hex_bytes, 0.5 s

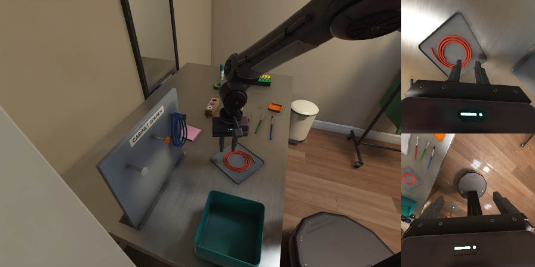R 583 89 650, 0 100 0, 95 0 31, 110. L 84 488 471, 0 100 0, -100 0 0, 29. Camera 1413, -1 66 75, 100 2 0

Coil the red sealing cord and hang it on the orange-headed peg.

8008008008008008000008038028F0800800800BBE
